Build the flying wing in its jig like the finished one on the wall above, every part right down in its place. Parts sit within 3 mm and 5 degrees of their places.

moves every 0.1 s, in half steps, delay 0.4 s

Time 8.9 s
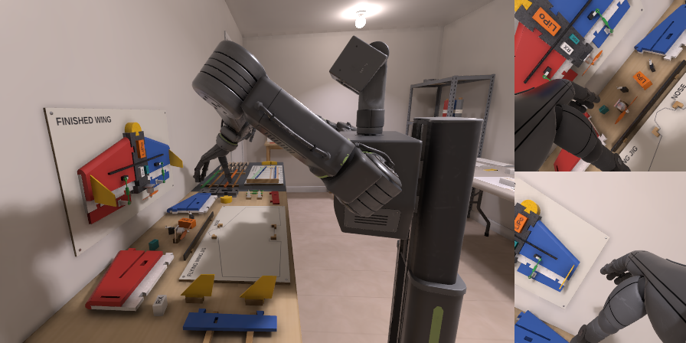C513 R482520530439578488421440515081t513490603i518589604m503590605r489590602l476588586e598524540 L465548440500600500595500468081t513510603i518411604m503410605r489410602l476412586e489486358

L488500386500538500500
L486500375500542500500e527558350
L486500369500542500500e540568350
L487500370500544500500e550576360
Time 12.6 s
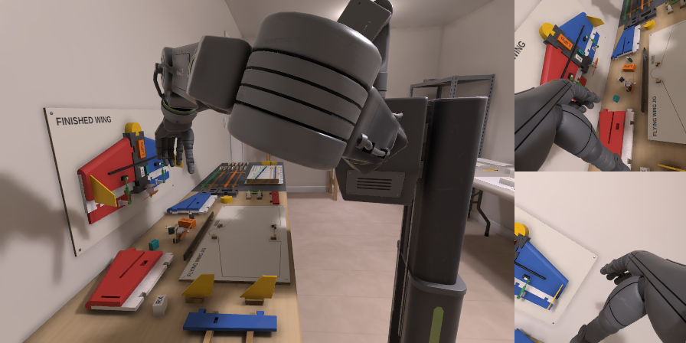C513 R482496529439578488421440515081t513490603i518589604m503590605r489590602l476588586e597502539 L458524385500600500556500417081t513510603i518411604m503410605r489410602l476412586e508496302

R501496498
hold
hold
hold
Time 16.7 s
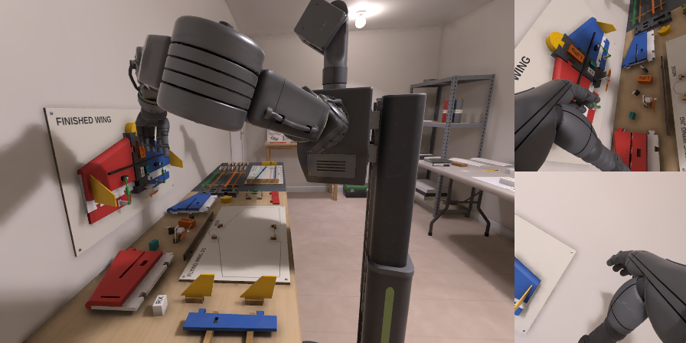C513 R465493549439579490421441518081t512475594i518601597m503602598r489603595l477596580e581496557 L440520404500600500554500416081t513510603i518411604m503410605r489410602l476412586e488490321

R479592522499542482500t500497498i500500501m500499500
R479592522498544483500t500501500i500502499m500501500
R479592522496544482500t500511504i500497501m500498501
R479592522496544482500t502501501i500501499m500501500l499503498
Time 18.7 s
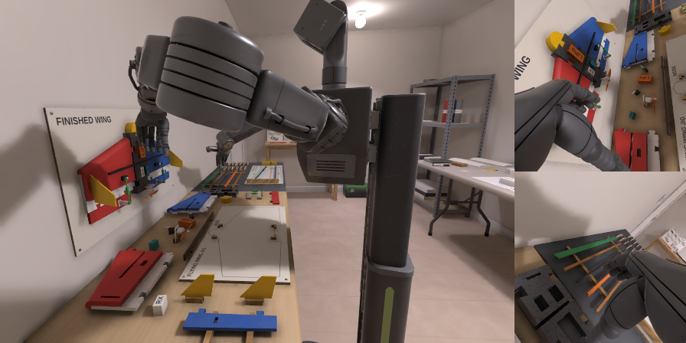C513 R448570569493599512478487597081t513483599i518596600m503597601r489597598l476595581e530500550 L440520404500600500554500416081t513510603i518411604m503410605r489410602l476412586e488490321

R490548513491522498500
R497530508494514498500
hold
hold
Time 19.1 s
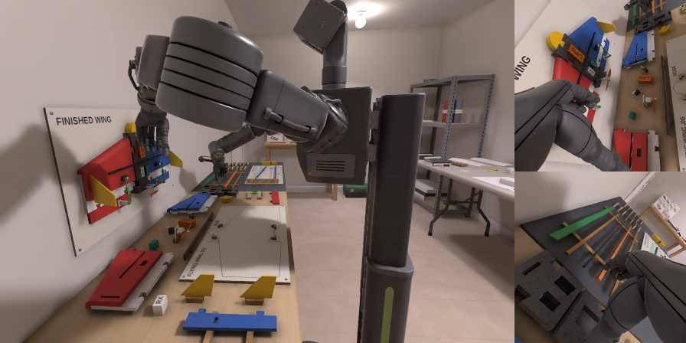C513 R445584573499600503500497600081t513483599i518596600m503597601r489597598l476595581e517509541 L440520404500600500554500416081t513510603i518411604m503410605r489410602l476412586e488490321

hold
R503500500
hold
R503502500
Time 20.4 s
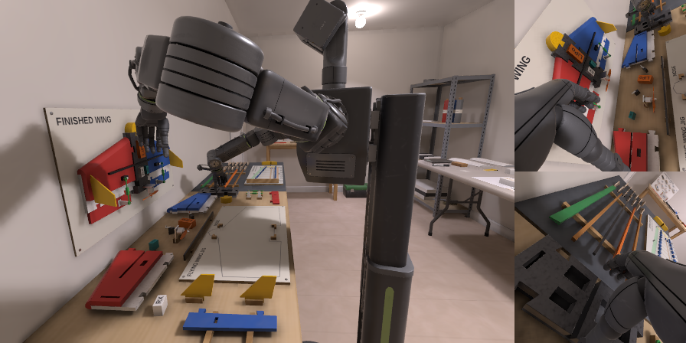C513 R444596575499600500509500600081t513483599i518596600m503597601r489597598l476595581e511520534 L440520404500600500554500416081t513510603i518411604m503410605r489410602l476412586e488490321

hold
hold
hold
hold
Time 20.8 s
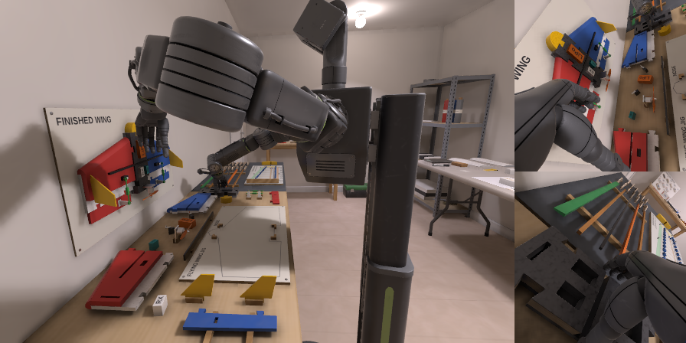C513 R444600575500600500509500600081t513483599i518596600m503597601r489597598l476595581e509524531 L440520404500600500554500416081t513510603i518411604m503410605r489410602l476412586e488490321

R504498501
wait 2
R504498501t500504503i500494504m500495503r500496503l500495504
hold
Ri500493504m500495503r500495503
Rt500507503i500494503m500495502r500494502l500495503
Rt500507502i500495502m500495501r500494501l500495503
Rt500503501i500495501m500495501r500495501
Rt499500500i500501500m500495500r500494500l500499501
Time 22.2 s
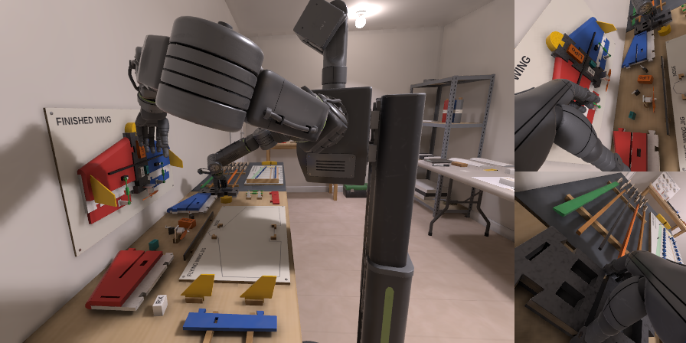C513 R444600575500600500508500600081t513490603i518588605m503588605r490588602l476586587e509524531 L440520404500600500554500416081t513510603i518411604m503410605r489410602l476412586e488490321

Rt500509503i500498501r500499500
Rt499510503i500496501m500499500r500499500
Rt499507502m500498500r500498500
Ri500498501m500496501
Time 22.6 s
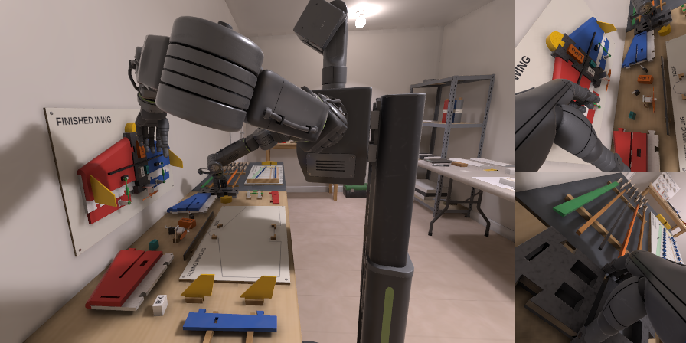C513 R444600575500600500508500600081t513487602i518589604m503583605r489584602l476584588e509524531 L440520404500600500554500416081t513510603i518411604m503410605r489410602l476412586e488490321

Ri500501500
Rr500497501
Ri500499500
hold
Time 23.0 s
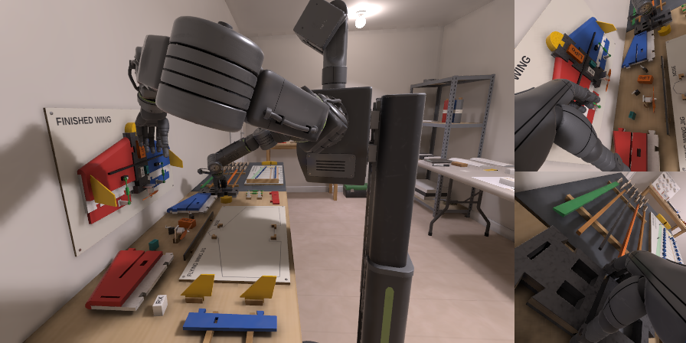C513 R444600575500600500508500600081t513491604i518586605m503584605r489584602l477582589e509524531 L440520404500600500554500416081t513510603i518411604m503410605r489410602l476412586e488490321

Rt499507502i500495502m500494500r500498500l500497501
R503496500r500499500
R503484500t499507502
R504468498r500498500
R505440496500498500500
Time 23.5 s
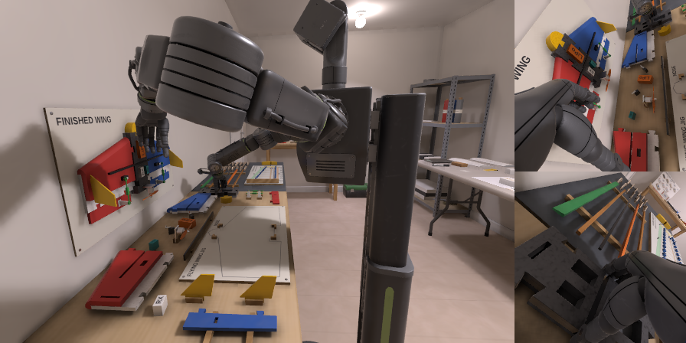C513 R444600575500600500508500600081t513491604i518587605m503583606r489583602l477582589e509524531 L440520404500600500554500416081t513510603i518411604m503410605r489410602l476412586e488490321

R508420493500494500500e522436541
R512412477500482500500e536422552
R517422460500470500500
R524444445500460500500
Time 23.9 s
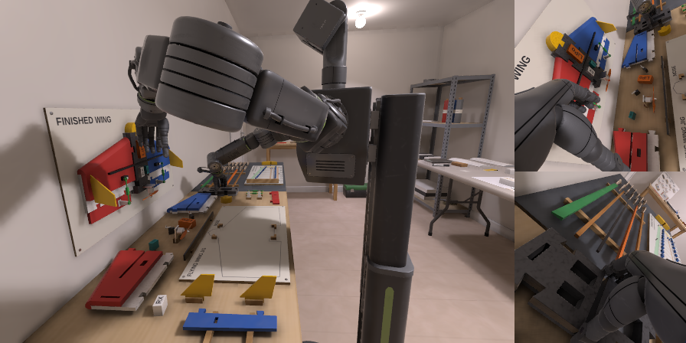C513 R444597575500600500508500600079t513492604i518585606m503582606r489582602l477579590e510523532 L440520404500600500554500416081t513510603i518411604m503410605r489410602l476412586e488490321

R526466439498454499500r501498500
R526486435498450499500
R526496435498450499500
R525502434498450499500r500497501
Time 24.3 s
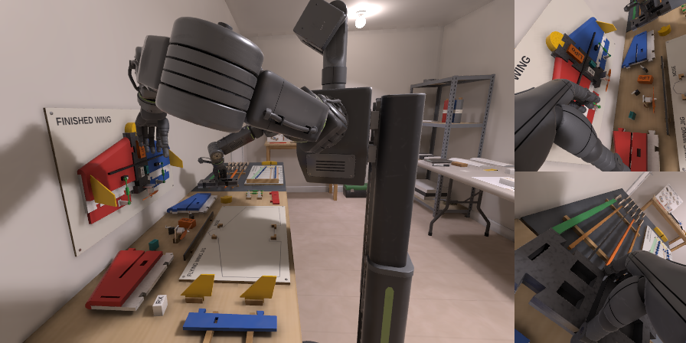C513 R445585572499600501500499600078t513492604i518585606m503582606r489582602l477579590e516511540 L440520404500600500554500416081t513510603i518411604m503410605r489410602l476412586e488490321

R526502435498450499500e534484521 Le499496502
R526504435498450499500
R525502436500450500500m501496499r500499500
R525504436500450500500
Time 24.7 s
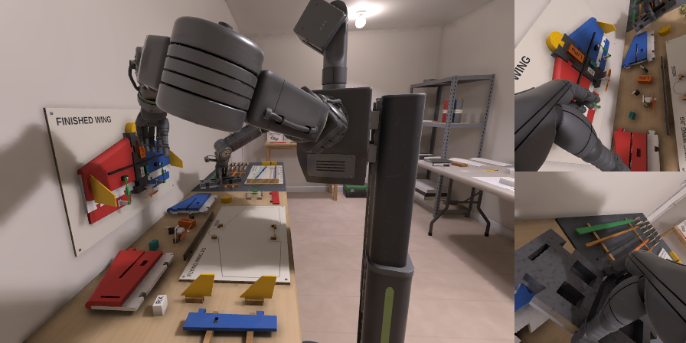C513 R450581561500600501470499595077t513493604i518584606m503581606r490581602l477579590e525505547 L440520404500600500554500416081t513510603i518411604m503410605r489410602l476412586e488490321

R524502435500450500500
R525502434498450499500e532512514 Le500498500
R526502435498450499500
R525502436500450500500
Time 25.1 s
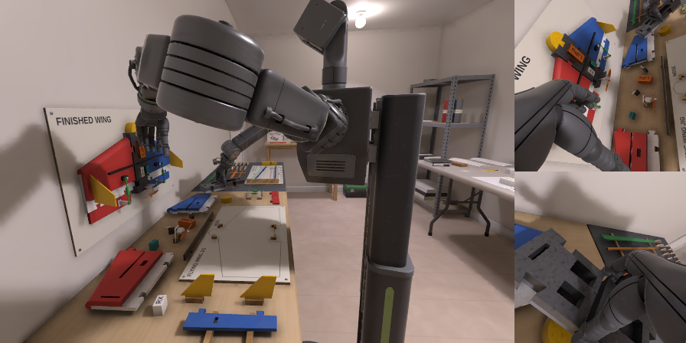C513 R454582550500600501444499583077t513493604i518584606m503580605r490580603l477579590e531503551 L440520404500600500554500416081t513510603i518411604m503410605r489410602l476412586e488489321

R525502436500450500500
R525504436500450500500
R525504436500450500500
R525504436500450500500
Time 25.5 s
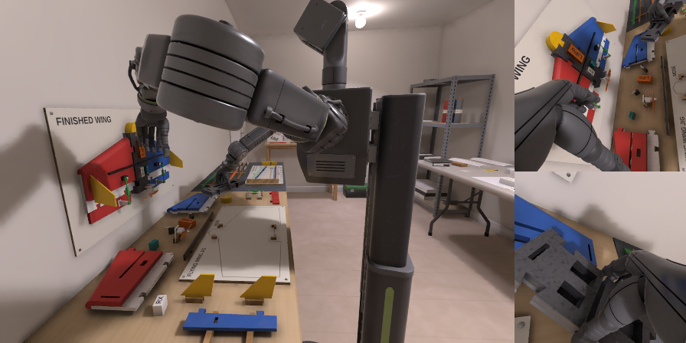C513 R457582539500600501423500564076t513493604i518584606m504580605r490580602l477579590e536504553 L440520404500600500554500416081t513510603i518411604m503410605r489410602l476412586e488489321

R525502436500452500500
R525502434500452500500
R525502436500450500500e506504505
R525502436500450500500e506504502
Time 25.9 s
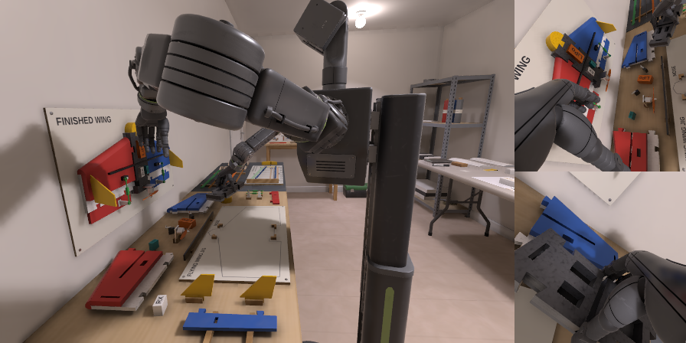C513 R461583529500600502408499539076t512494605i518584606m504580605r490580602l477579590e540504555 L440520404500600500554500416081t513510603i518411604m503410605r489410602l476412586e488489321

R525502436500450500500
R525502436500450500500
R525502436500450500500e494502498
R525502436500452500500e492504497
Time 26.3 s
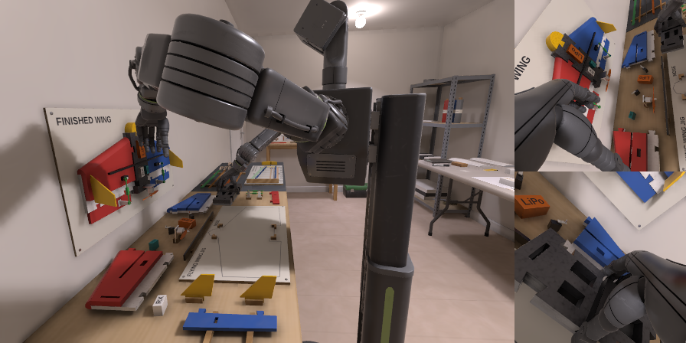C513 R465584518499600502401499511075t512494605i518584606m504580605r490580602l477579590e542505555 L440520404500600500554500416081t513510603i518411604m503410605r489410602l476412586e488489321

R525502436500452500500e488504496
R525502436500452500500
R525502436500450500500e479500492
R524502435500450500500e476498492
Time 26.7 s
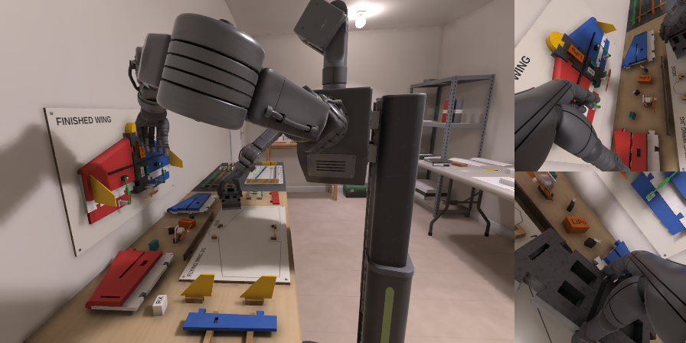C513 R469584508499600502402499483075t512494605i518584606m504580605r490580602l477579590e542505555 L440520404500600500554500416081t513510603i518411604m503410605r489410602l476412586e488489321

R525502434498450499500e470498490
R525502436500450500500t501505501i499499500m500497501r500499500e468498489
R525504436500450500500e467498488
R525502436500450500500e464500485
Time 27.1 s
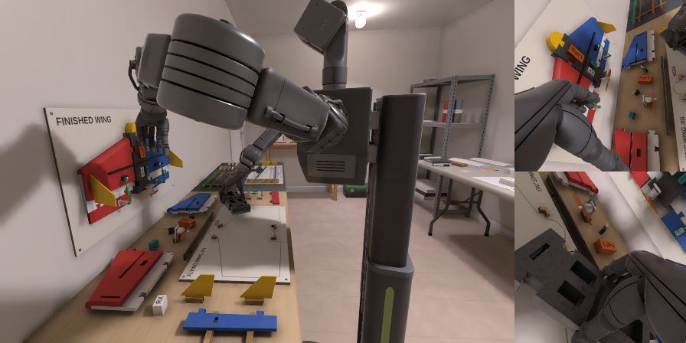C513 R473585497498600503410500456075t512494605i518584606m504580605r490580602l477579590e540505555 L440520404500600500554500416081t513510603i518411604m503410605r489410602l476412586e488489321

R525502436500452500500m500496500r500498500l500499501e459498482
R525502436499452502500t499504501i501499501r500499500e457500480
R525504436499452502500e454500478
R524504438500452500500r500499500e454500475
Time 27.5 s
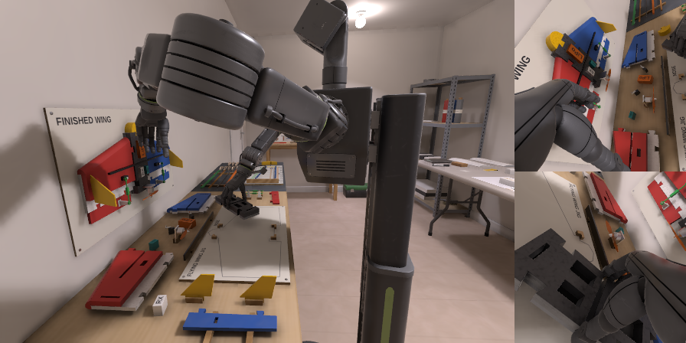C513 R476586486498600502427500432074t513495605i517583606m504580606r490580602l477579590e536505553 L440520404500600500554500416081t513510603i518411604m503410605r489410602l476412586e488489321

R524502441500454500500e456502475
R522502447498458499500e458502473
R522502451498462499500e459498474
R519504454500466500500
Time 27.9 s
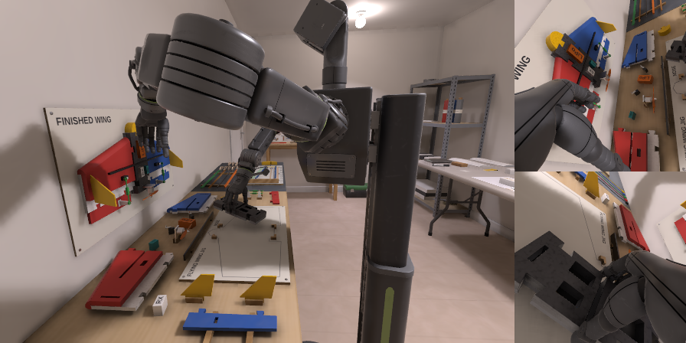C513 R480586476497600501448500414074t513494605i518583606m503579606r490580602l477578591e529505550 L440520404500600500554500416081t513510603i518411604m503410605r489410602l476412586e488489321

R517506458499466502500
R517512458499468502500
R517518460499470502500
R513524470500476500500
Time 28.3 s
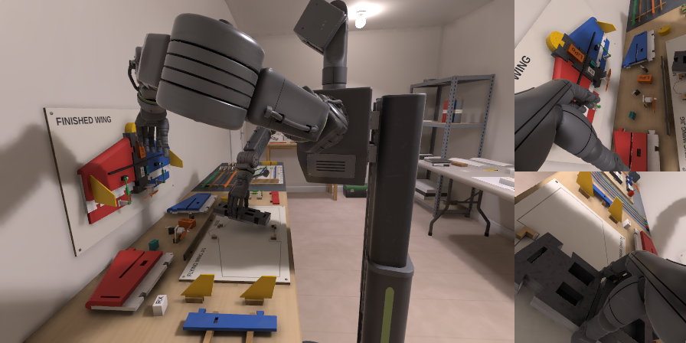C513 R483587467497600501470500405074t513494605i518582606m503579606r490579602l477578591e522505545 L440520404500600500554500416081t513510603i518411604m503410605r489410602l476412586e488489321

R510524480500484500500
R507518490
R505510496
hold
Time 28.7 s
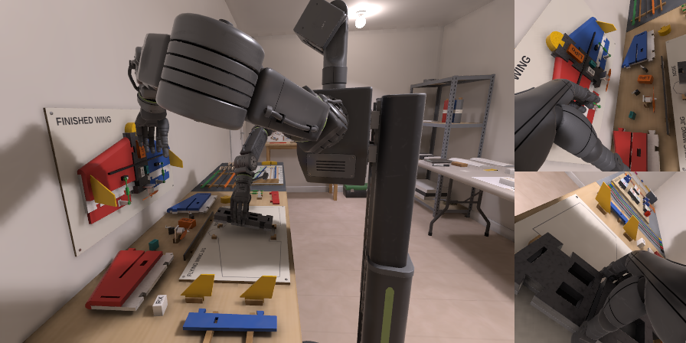C513 R486589460496600500488499401074t513494605i518582606m503579606r490579602l477578591e516506541 L440520404500600500554500416081t513510603i518411604m503410605r489410602l476412586e488489321

hold
Ri499499500
hold
hold
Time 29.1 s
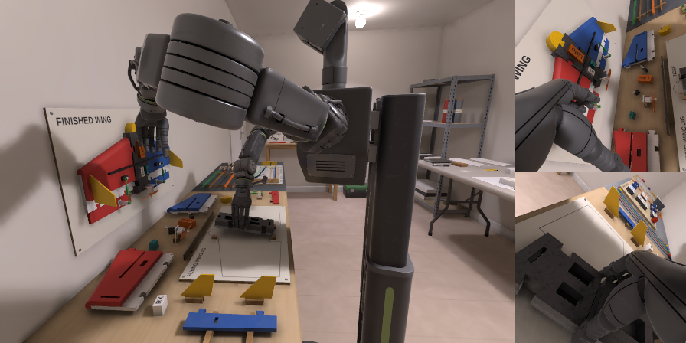C513 R486592458497600500493499400074t513494605i518582606m503579606r490579602l477578591e514509539 L440520404500600500554500416081t513510603i518411604m503410605r489410602l476412586e488489321

hold
hold
R503500502
hold
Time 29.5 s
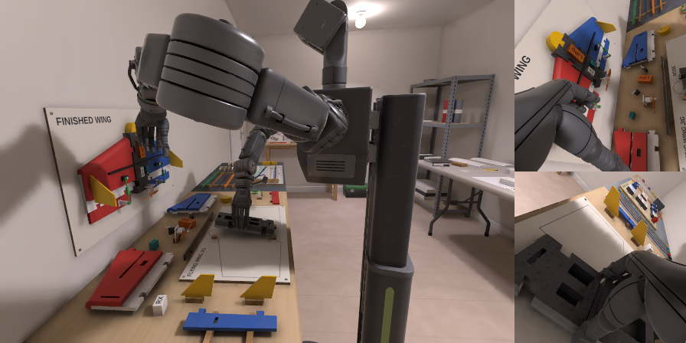C513 R486592458497600500493499400073t513494605i517581607m503579606r490579602l477578591e514509539 L440520404500600500554500416081t513510603i518411604m503410605r489410602l476412586e488489321

hold
hold
R503498500500500497500
R501496498499498494500
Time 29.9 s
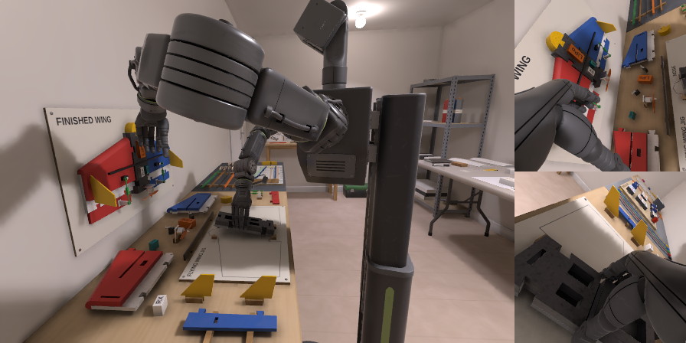C513 R486592458496600500493499400073t513494605i517581607m504579606r490579602l477578591e514509539 L440520404500600500554500416081t513510603i518411604m503410605r489410602l476412586e488489321

R501496498499498492500
R500498500497498490500
R498498499497500490500
R500498500497500490500
R501496498497500490500
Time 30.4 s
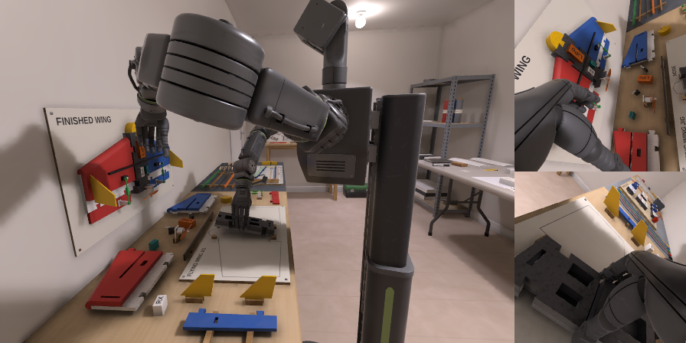C513 R486592458498600499493499400073t513495605i517581607m504579606r490579602l477578591e514510539 L440520404500600500554500416081t513510603i518411604m503410605r489410602l476412586e488489321

R500496500498500489500
R500496500498500489500
R501498498499498492500
hold
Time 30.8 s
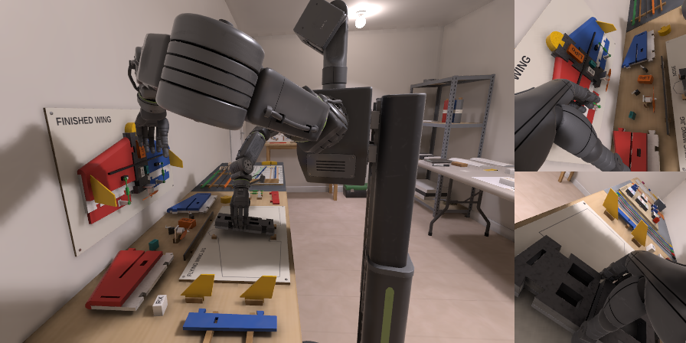C513 R486592458504600498494498400073t513495605i517581607m504579606r490579602l477578591e514511539 L440520404500600500554500416081t513510603i518411604m503410605r489410602l476412586e488489321

hold
R502498501498500499500
hold
hold
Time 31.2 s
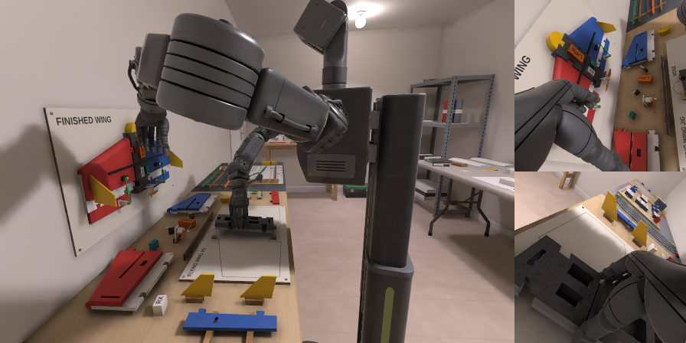C513 R486591458510599497494498400073t513495605i517581607m504579606r490579602l477578591e514513538 L440520404500600500554500416081t513510603i518411604m503410605r489410602l476412586e488489321

hold
R502504501
R502510501501502498500
R502514501
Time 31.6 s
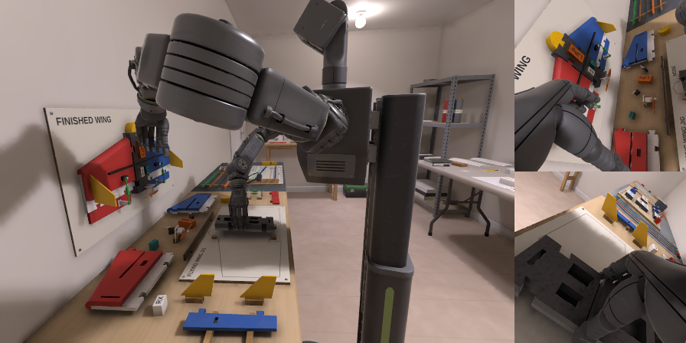C513 R486591457511599497495497400073t513495605i517581607m504579606r490579602l477578591e514514538 L440520404500600500554500416081t513510603i518411604m503410605r489410602l476412586e488489321

R502512501
R504512501e497500498
R504510501
R507506500
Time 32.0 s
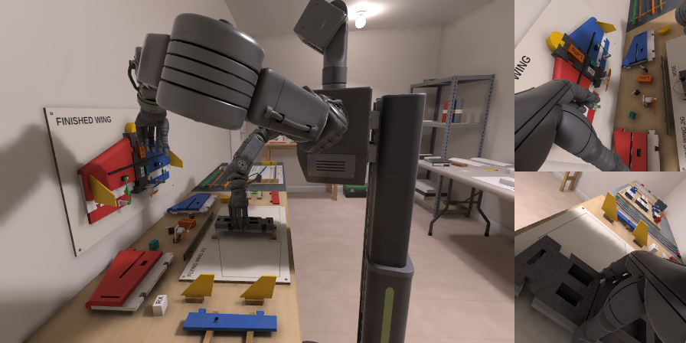C513 R486592458511599497494497400072t513495605i517581607m504579606r490579602l477578591e514514538 L440520404500600500554500416081t513510603i518411604m503410605r489410602l476412586e488489321

R510504500
R510502500500500497500
R507504500
R503506500499500494500
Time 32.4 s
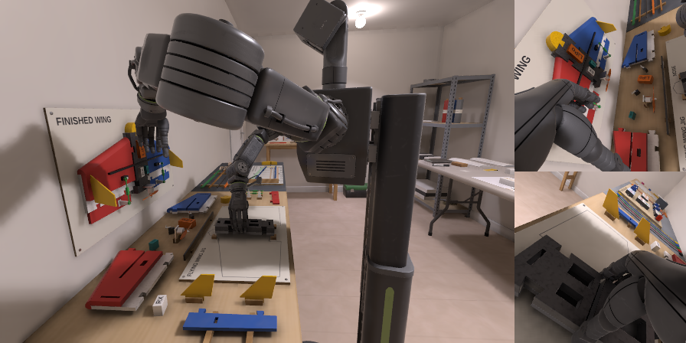C513 R486595458512599497494498400072t513495605i517581607m504579606r490579602l477578591e513515537 L440520404500600500554500416081t513510603i518411604m503410605r489410602l476412586e488489321

R500506500
R500508500
R499508502
R502506501
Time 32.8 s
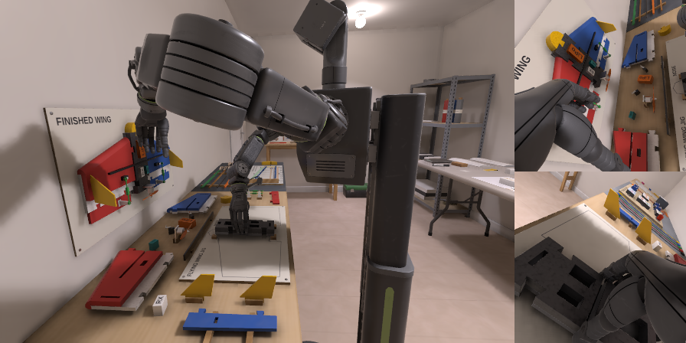C513 R487595458513599497494498400072t512495605i516581607m503578606r490579602l477578591e513515537 L440520404500600500554500416081t513510603i518411604m503410605r489410602l476412586e488489321

hold
hold
hold
Rt500503501i501500500
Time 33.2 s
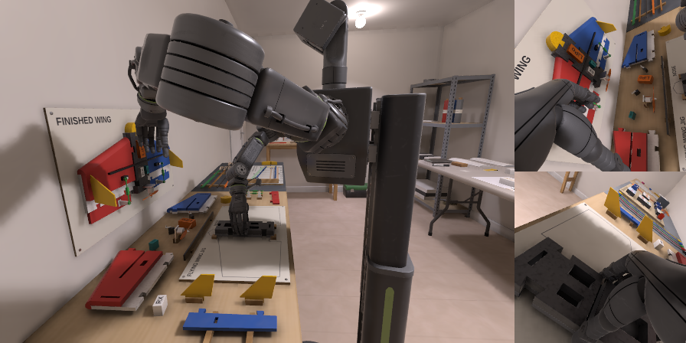C513 R487597458515599497494498400072t513495605i517581607m504578606r490579602l477578591e513517537 L440520404500600500554500416081t513510603i518411604m503410605r489410602l476412586e488489321

Rt500501500m500499500
Rt500499500i500501500m500501500r500501500
Rt500499500i499502500m500502500r500502500l500501499
Rt500498500i499503499m500503500r500503500l500502499
Rt500498500i500503499m500503500r500503500l500503499
Rt500495498i500510496m500507500r500507500l499508497
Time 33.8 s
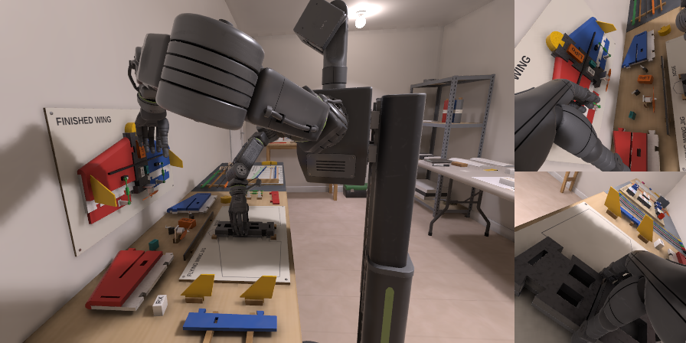C513 R487597458515599497493498400073t513494605i517581607m504578606r490579602l477578591e513517537 L440520404500600500554500416081t513510603i518411604m503410605r489410602l476412586e488489321

Rt500492496i501512494m500512498r500511498l499512493
Rt500493497i501512495r500510498
Rt500497499i501506497l500508495
Ri500501500
Rl499505497
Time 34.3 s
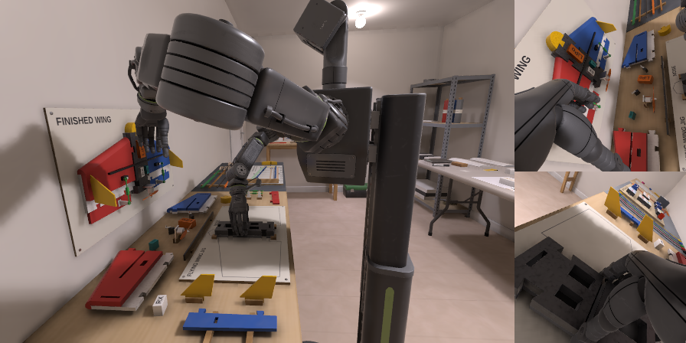C513 R487597458515599497493498400080t513491604i517583606m504583606r490583603l477580590e513517537 L440520404500600500554500416081t513510603i518411604m503410605r489410602l476412586e488489321

Rl499504497
Ri500499500l499503498
hold
Rl499502498
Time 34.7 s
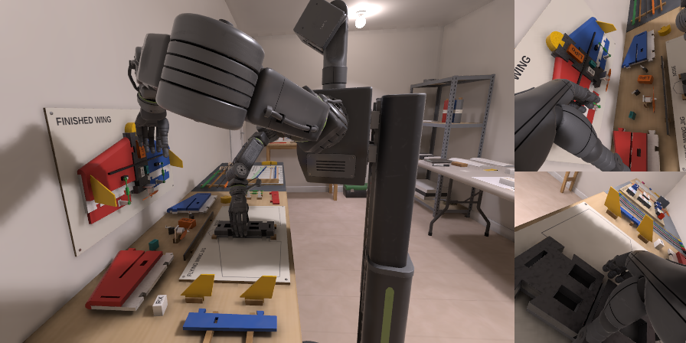C513 R487597458515599497493498400081t513485601i518594602m503593604r490593601l477588585e513517537 L440520404500600500554500416081t513510603i518411604m503410605r489410602l476412586e488489321

hold
hold
R502482501
R502466504
R500452523500508500500
